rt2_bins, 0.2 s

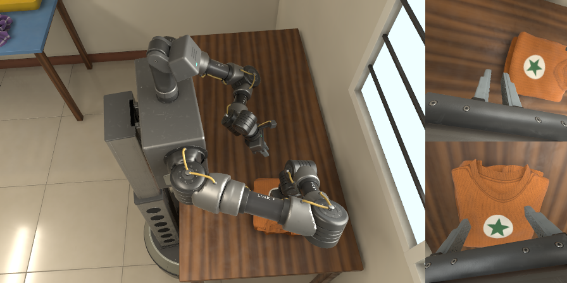R 406 -230 130, 1 0 -100, -100 -6 -1, 100. L 390 -8 182, 42 -16 -89, -22 -97 7, 20. Base. Camera 95 -693 1427, 6 53 -85, 98 -18 -4

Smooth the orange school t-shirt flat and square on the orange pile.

0 128 133 118 129 129 105 23 128 128 128 128 128 128 209 128 128 128
